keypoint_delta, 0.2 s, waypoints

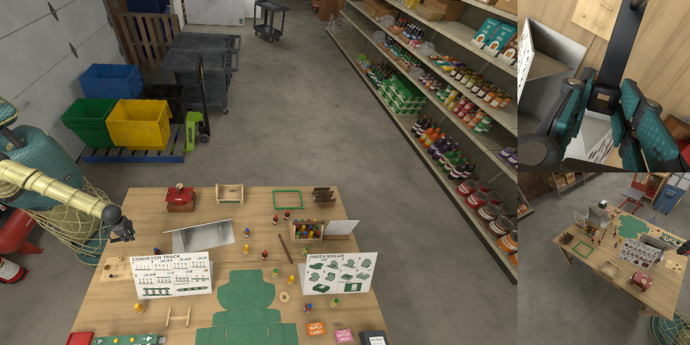R -646 1195 553, -1 100 0, -28 0 96, 30. Base. Camera 1518, 4 75 66, 100 -6 0

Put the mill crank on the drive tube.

R521496564496500511506500487
